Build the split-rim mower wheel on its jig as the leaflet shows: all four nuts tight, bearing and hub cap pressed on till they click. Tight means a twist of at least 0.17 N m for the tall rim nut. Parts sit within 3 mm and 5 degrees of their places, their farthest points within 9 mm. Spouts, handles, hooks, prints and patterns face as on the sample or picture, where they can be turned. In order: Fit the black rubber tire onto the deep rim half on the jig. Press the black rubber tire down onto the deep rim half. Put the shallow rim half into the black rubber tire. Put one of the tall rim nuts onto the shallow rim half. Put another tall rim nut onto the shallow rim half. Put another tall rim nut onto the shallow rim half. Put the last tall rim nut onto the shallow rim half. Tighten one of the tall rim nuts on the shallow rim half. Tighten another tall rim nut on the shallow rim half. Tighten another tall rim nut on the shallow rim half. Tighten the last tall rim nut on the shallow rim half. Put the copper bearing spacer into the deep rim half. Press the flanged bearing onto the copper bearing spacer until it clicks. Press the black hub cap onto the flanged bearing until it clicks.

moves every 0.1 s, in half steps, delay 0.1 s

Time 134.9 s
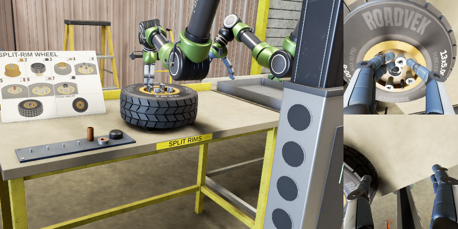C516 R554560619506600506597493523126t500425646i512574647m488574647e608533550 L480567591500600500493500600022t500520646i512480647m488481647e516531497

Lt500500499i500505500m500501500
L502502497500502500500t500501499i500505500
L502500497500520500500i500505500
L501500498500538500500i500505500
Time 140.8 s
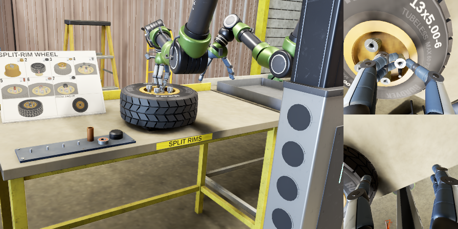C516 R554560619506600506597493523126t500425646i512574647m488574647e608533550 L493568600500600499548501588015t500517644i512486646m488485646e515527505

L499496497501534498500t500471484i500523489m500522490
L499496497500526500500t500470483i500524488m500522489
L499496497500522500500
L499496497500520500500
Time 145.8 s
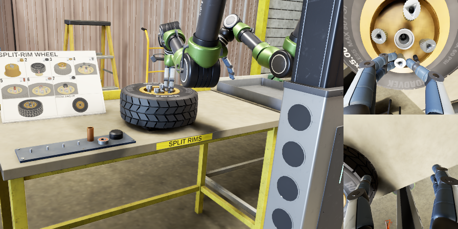C516 R554560619506600506597493523126t500425646i512574647m488574647e608533550 L502568587500600500514500599019t500519645i512484647m488482647e523534489

L502498497501556498500t500483494i500511496m500513496
L502498497501558498500t500481492i500512495m500515494
L500496496501558498500t500479490i500514494m500518493
L500496496500556500500t500475488i500517493m500520492
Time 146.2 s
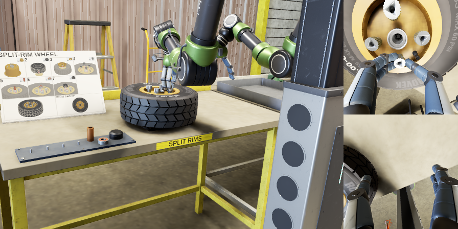C516 R554560619506600506597493523126t500425646i512574647m488574647e608533550 L502568587500600500544500590015t500517645i512486646m488484646e521533492

L500498496500546500500t500473485i500519491m500522490
L499498497502534501500t500470483i500523489m500522489
L497498498500526500500t500469482i500525488m500522489
L497496498500522500500t500470483
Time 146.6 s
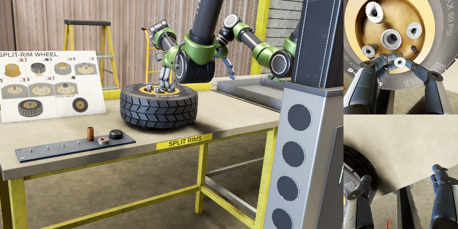C516 R554560619506600506597493523126t500425646i512574647m488574647e608533550 L503568587500600500567500575013t500516644i512484646m488487646e520532495

L497496498500520500500
L497496498502520501500
L499498497500496500500
hold
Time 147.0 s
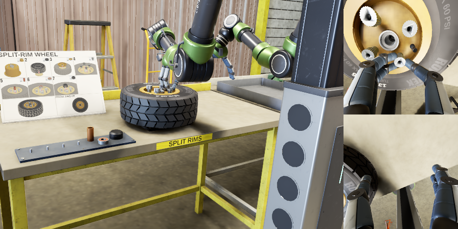C516 R554560619506600506597493523126t500425646i512574647m488574647e608533550 L503568587500600500575500566013t500516644i512484646m488487646e519532496

hold
L499498497500496500500
hold
Lt500482492i500515494m500512495
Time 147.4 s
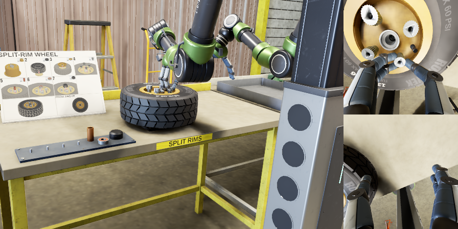C516 R554560619506600506597493523126t500425646i512574647m488574647e608533550 L503568587500600500572500570013t500516644i512484646m488487646e519532495

Lt500498500i500502500m500501500
L499496497t500501500i500499500m500499500
Lt500502500i500498500m500498500
L498488496500498500500t500503499i500497499m500497499
L496472495500492500500t500507500i500493500m500492500
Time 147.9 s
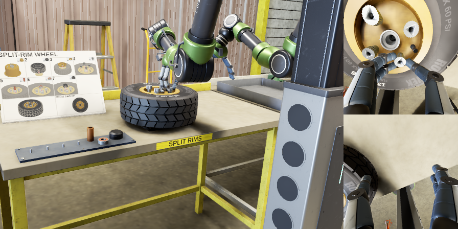C516 R554560619506600506597493523126t500425646i512574647m488574647e608533550 L503568587500600500571500570018t500518645i512482647m488484646e519532495

L491462492500480500500t500508500i500493500m500491500
L484468488500468500500
L479482485500460500500t500502500
L476490482500456500500
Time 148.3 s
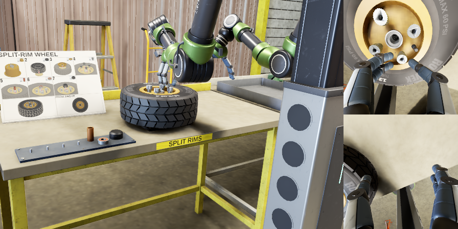C516 R554560619506600506597493523126t500425646i512574647m488574647e608533550 L501563586500600500565500576033t500526645i512476646m488476646e519532495

L473494483502454501500
L473498483502454501500
L474500481500454500500
L473498483500454500500
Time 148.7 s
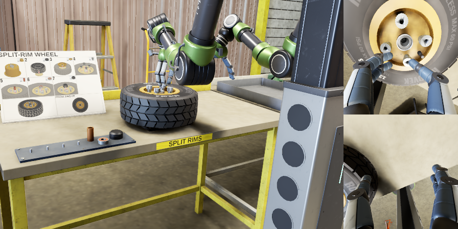C516 R554560619506600506597493523126t500425646i512574647m488574647e608533550 L497563583500600500544500590034t500526645i512475646m488475646e520533491

L474500481500454500500
L474500481502454501500
L474500481502454501500
L474502481500452500500
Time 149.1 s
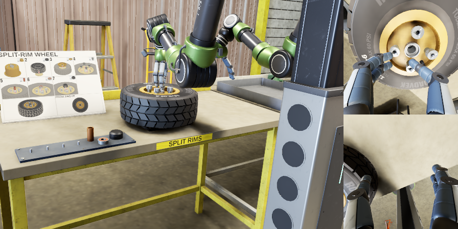C516 R554560619506600506597493523126t500425646i512574647m488574647e608533550 L492563581500600500519500598034t500526645i512475646m488475646e521535488

L477502483500460500500
L485500490500474500500
hold
hold
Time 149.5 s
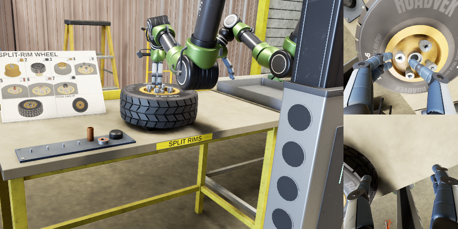C516 R554560619506600506597493523126t500425646i512574647m488574647e608533550 L489563578501600500495500600034t500526645i512475646m488475646e522535485

hold
hold
L501510498t500496500i500505500m500504500
L501520498
L502528497
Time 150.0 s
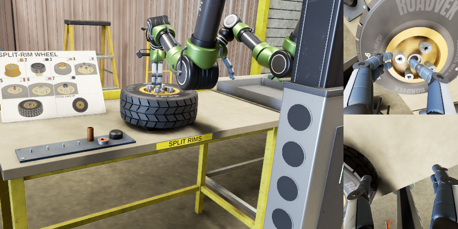C516 R554560619506600506597493523126t500425646i512574647m488574647e608533550 L488563578501600500494500600033t500525645i512476646m488475646e522535485

L502526497t500497500i500505500m500504500
L501518498t500497500i500505500m500504500
Lt500497500m500504500
Lt500497500i500505500m500504500
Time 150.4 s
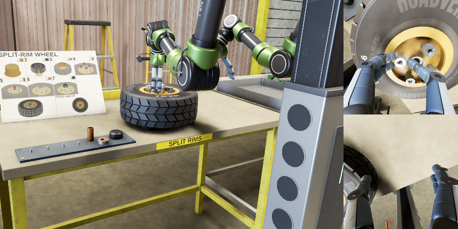C516 R554560619506600506597493523126t500425646i512574647m488574647e608533550 L488568578501600500494500600023t500521645i512482646m488480646e522536484

L501498498500502500500t500497500i500505500m500504500
L501498498500516500500t500499500i500505500m500499500
L501498498502534501500t500496499i500504499m500504499
L501498498502548501500t500483493i500513494m500513495
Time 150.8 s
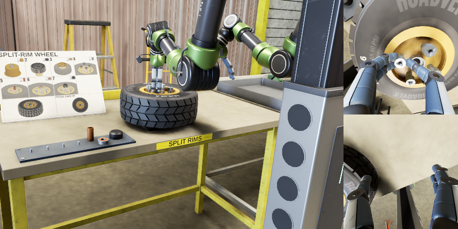C516 R554560619506600506597493523126t500425646i512574647m488574647e608533550 L488568578501600500496500600018t500519645i512485647m488482647e522536484

L501498498500554500500t500477490i500517492m500518493
L502498497500556500500
L502498497500556500500t500478490i500517493m500517494
L502498497500556500500t500477489i500518492m500518493
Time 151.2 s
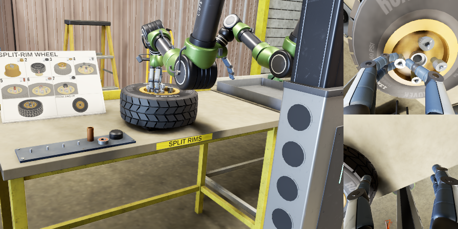C516 R554560619506600506597493523126t500425646i512574647m488574647e608533550 L488568578500600500524500597014t500517644i512487646m488484646e520535486

L502498497500554500500t500476488i500519491m500519492
L502498497500554500500t500473485i500520490m500522490
L503498495500556500500t500471484i500522489m500524489
L501498494500556500500t500471484
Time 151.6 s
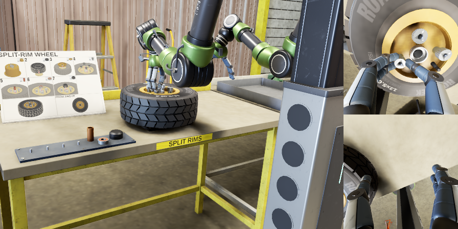C516 R554560619506600506597493523126t500425646i512574647m488574647e608533550 L489568579500600500553500585013t500517644i512488646m488485646e518534489

L501496494501554498500
L501496494501544498500m500523489
L501496494500534500500
L500498496500526500500
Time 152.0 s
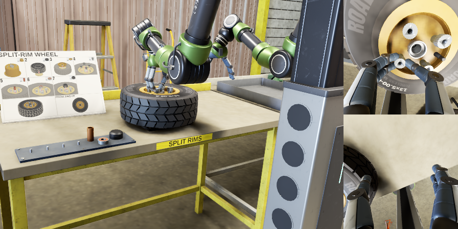C516 R554560619506600505597493523126t500425646i512574647m488574647e608533550 L489568579500600500575500566013t500516644i512488646m488485646e515532492

L500498496500498500500
hold
L500498496
hold
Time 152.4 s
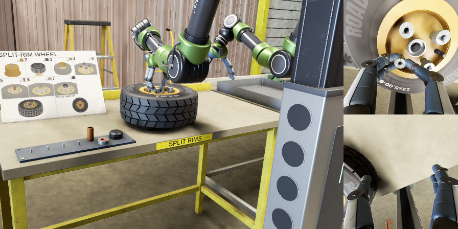C516 R554560619506600506597493523126t500425646i512574647m488574647e608533550 L489568579500600500578500562013t500516644i512488646m488485646e515532493

hold
Lt500476488i500518492m500519492
L500496496t500491496i500507497m500508497
L500494496t500501500i500499500m500499500
L500490496t500502500i500498500m500498500
L495470490t500502500i500497500m500497500
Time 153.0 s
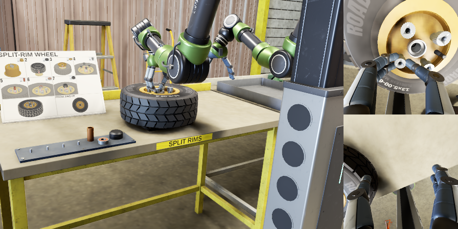C516 R554560619506600506597493523126t500425646i512574647m488574647e608533550 L489568578500600500577500563015t500518644i512487646m488484646e515532493

L485450479500498500500t500503500i500496500m500496500
L460450454500496500500t500506500i500490500m500494500
L435466426500494500500m500494500
L417490406500492500500t500503501
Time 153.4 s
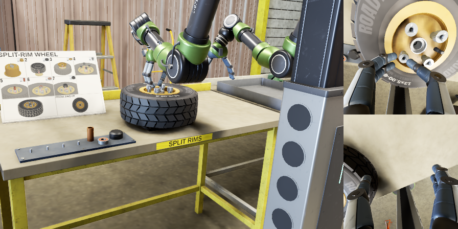C516 R554560619506600506597493523126t500425646i512574647m488574647e608533550 L486562576500600501577500564024t500522644i512482646m488480646e514532492

L410504399500492500500
L411514397500492500500
L410520399499492502500
L412526400497494501500
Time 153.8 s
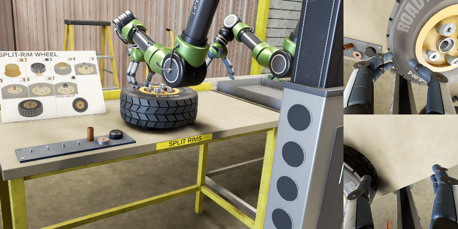C516 R554560619506600506597493523126t500425646i512574647m488574647e608533550 L472561560500600501574499567033t500525645i512476646m488476646e512534485

L413530401497494501500
L413534401499494502500
L415540402499492502500
L415544402501492503500
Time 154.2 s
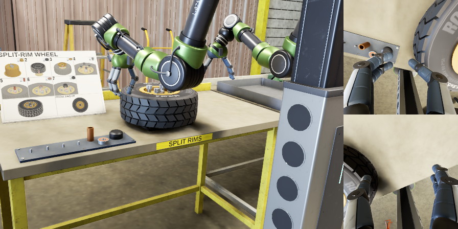C516 R554560619506600506597493523126t500425646i512574647m488574647e608533550 L458566544500600501572499570033t500525645i512475646m488476646e510535479

L417550406499492502500
L421558408500492500500
L425566416498494499500
L441572432
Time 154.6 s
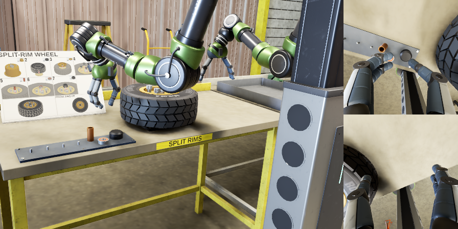C516 R554560619506600506597493523126t500425646i512574647m488574647e608533550 L444575528500600501568499573033t500525645i512475646m488476646e507535475

L460570451497496501500
L479550473499498502500
hold
hold
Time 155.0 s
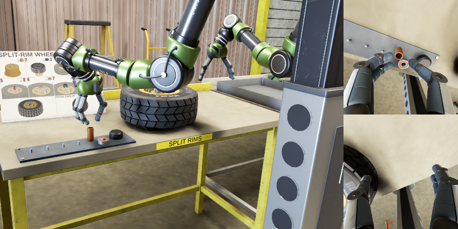C516 R553560619506600506597493523126t500425646i512574647m488574647e608533550 L436586519501600500566499575033t500525645i512475646m488476646e504534473

hold
hold
hold
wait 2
L502498501
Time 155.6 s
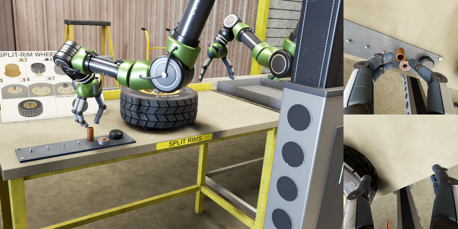C516 R554560619506600506597493523126t500425646i512574647m488574647e608533550 L436587518500600500566500575033t500525645i512475646m488476646e504534473

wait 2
L502508501t500495500i500504500m500504500
L501520503
L501526503t500495500
L501526503t500495500i500504500m500504500
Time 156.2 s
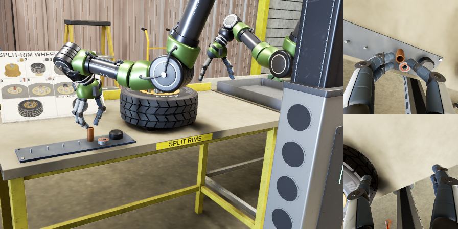C516 R554560619506600506597493523126t500425646i512574647m488574647e608533550 L435589519500600500567500575026t500521645i512478646m488479646e504534473

Lt500495500i500504500
L503508499t500495500i500504500m500504500
Lt500495500i500504500m500504500
Lt500501500i500504500m500499500
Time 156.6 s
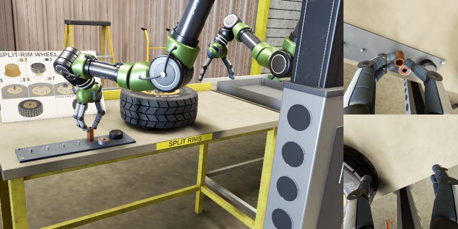C516 R554560619506600506597493523126t500425646i512574647m488574647e608533550 L435592519500600500566500575017t500516646i512483646m488482646e504534473

Lt500501500i500504500
Li500504500m500499500
Li500504500
Lt500497499i500501500m500501500
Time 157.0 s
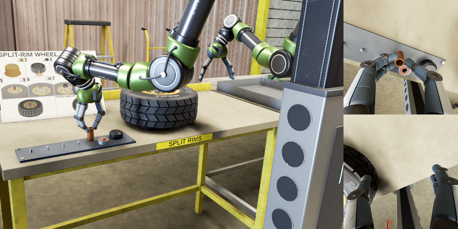C516 R554560619506600506597493523126t500425646i512574647m488574647e608533550 L435592519500600500566500575016t500517646i512486646m488481646e504534473

Lt500494498i500502499m500503499
Li500501499
L503484499t500495498i500503499m500505499
L503458502t500495498i500504498
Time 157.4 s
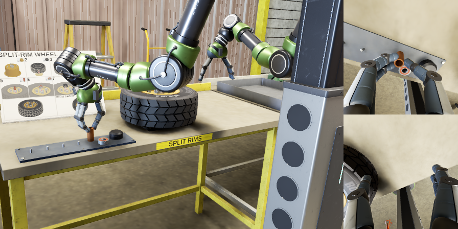C516 R554560619506600506597493523126t500425646i512574647m488574647e608533550 L435592519500600500566500575014t500515645i512487646m488481646e504534473

L515428514501502503500t500494498i500505498m500507498
L533404535502502504500
L551398558504504505500i500504499
L566400576505504503500t500493498m500507498
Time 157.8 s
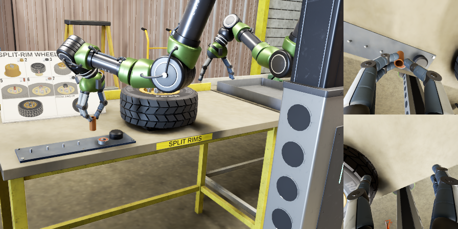C516 R553560619506600506597493523126t500425646i512574647m488574647e608533550 L438581522499600501567500574012t500514645i512488646m488482646e505534474

L575410587505506503500t500492497i500505498m500508497
L581420593504506500500t500491497i500506498m500509497
L585430598503510499500
L587436602501512498500
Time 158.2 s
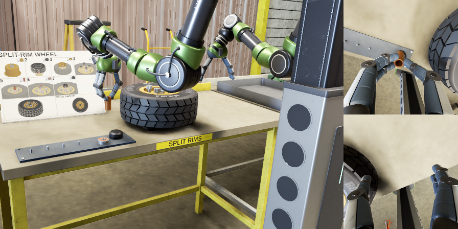C516 R554560619506600506597493523126t500425646i512574647m488574647e608533550 L450566537497600503569500572012t500514645i512488646m488482646e508535477

L588442604499514497500
L589448607498514496500
L590454608496516495500
L592460609495516497500
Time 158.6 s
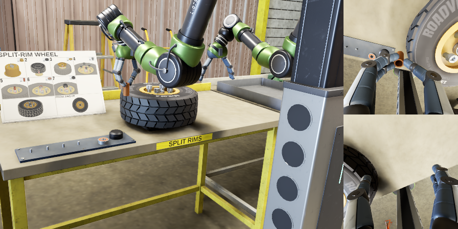C516 R554560619506600506597493523126t500425646i512574647m488574647e608533550 L463557555498600502575500566012t500514645i512488646m488482646e509533484

L592466609497516498500
L594474610498514499500
L594488610501512498500
L591506607501510498500
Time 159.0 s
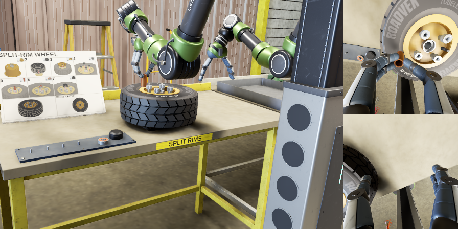C516 R554560619506600506597493523126t500425646i512574647m488574647e608533550 L478552573499600500580501560012t500514645i512488646m488482646e509530495

L578526591501510498500
L557544567
L535544538502506501500
L517532515
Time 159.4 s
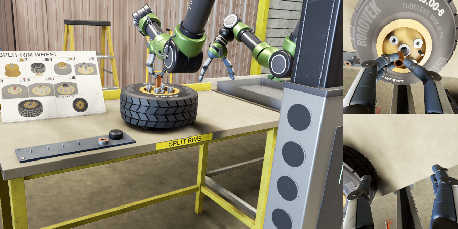C516 R554560619506600506597493523126t500425646i512574647m488574647e608533550 L490557588500600499583500555012t500514645i512488646m488482646e511526504

hold
hold
hold
L501498498
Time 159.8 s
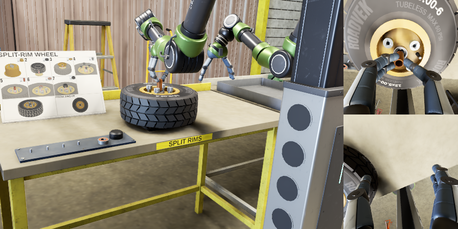C516 R554560619506600506597493523126t500425646i512574647m488574647e608533550 L491560589499600500584501555012t500514645i512488646m488482646e512527504

hold
L502500501
L502504501
L503510499
L503514499t500492497m500510497
L502518497
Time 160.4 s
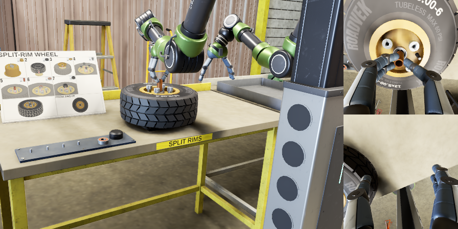C516 R554560619506600506597493523126t500425646i512574647m488574647e608533550 L491560590499600500584500555012t500514645i512488646m488482646e512527504

L501520498
L501522498
L501522498
L501526498
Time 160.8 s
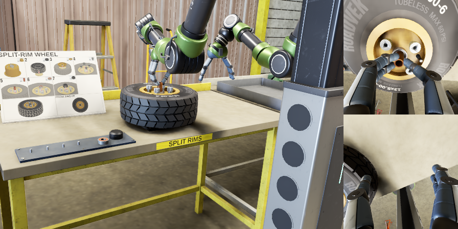C516 R554560619506600506597493523126t500425646i512574647m488574647e608533550 L491564590499600500584500555012t500514645i512488646m488482646e512527504

L501526498
L501520498
hold
hold
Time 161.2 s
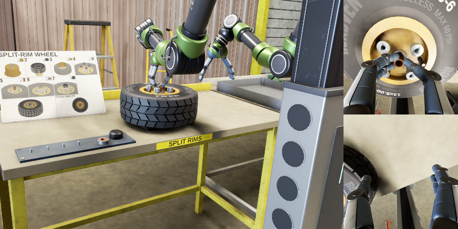C516 R554560619506600506597493523126t500425646i512574647m488574647e608533550 L491568590499600500584500555012t500514645i512488646m488482646e513527503

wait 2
Lt500496499i500503499m500505498
Lt500500499i500501500m500501500
L501496498t500501500i500498500m500498500
L500490496t500502500i500497500m500497500
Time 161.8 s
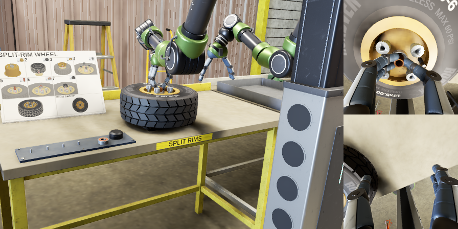C516 R554560619506600506597493523126t500425646i512574647m488574647e608533550 L491569590499600500584500555013t500515645i512488646m488481646e513527503

L494470487t500503500i500496500m500496500
L485452472500498500500t500509500i500490500m500492500
L466452441500496500500t500517500i500482500m500485500
L449464412500494500500t500516500i500483500
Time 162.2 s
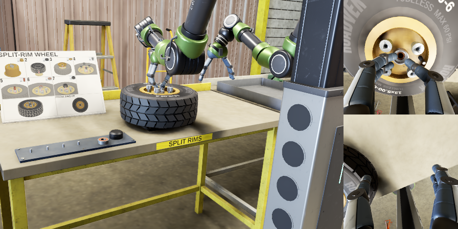C516 R554560619506600506597493523126t500425646i512574647m488574647e608533550 L491565589499600500584500555021t500519645i512483646m488477647e513528502

L435482389500494500500m500493500
L430494378498494499500t500505500
L428504377498494499500
L428510377500494500500
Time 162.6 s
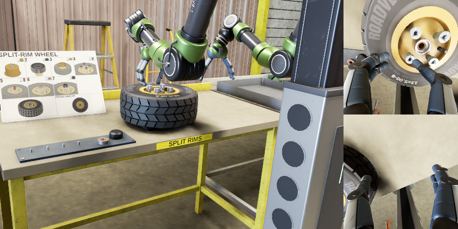C516 R554560619506600506597493523126t500425646i512574647m488574647e608533550 L481561573500600501582500557051t500534645i512467646m488466647e512531493

L430516378502490501500
L431520379505488503500
L431528379507486504500
L433534380508486505500
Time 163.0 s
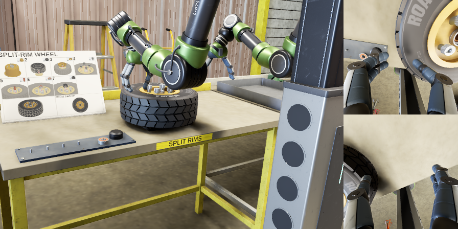C516 R554560619506600506597493523126t500425646i512574647m488574647e608533550 L470563553500600502579499561052t500535645i512467646m488466647e513535482

L435542382506486506500
L436550387503488507500
L437562393499490506500
L442574400
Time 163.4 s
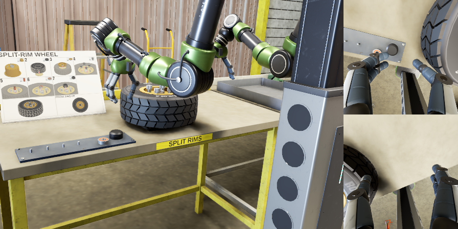C516 R554560619506600506597493523126t500425646i512574647m488574647e608533550 L459570534496600506574498567052t500535645i512467646m488466647e517537472

L449590412494500499500
L458600424490506494500
L470600446491506492500
L482590468493506493500
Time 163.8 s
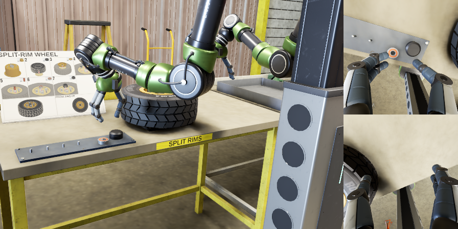C516 R554560619506600506597493523126t500425646i512574647m488574647e608533550 L450584518497600504573500568052t500535645i512467646m488466647e517537469

L493560484
L499530494
hold
hold
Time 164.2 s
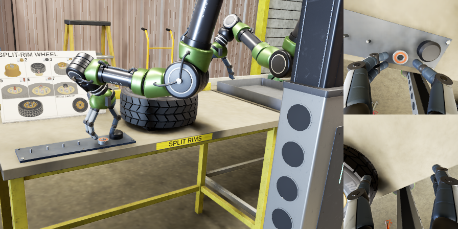C516 R553560619506600506597493523126t500425646i512574647m488574647e608533550 L447596514500600501575499566052t500535645i512467646m488466647e514537469

hold
hold
L500510500t500495500i500504500m500505500
L500522500
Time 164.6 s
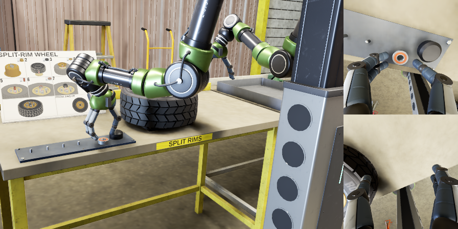C516 R554560619506600506597493523126t500425646i512574647m488574647e608533550 L448596514500600500575500566052t500535645i512467646m488466647e514537469

L500528500i500504500m500505500
L503526499498500499500t500495500i500504500m500505500
L503518499t500495500i500504500m500505500
Li500504500m500505500
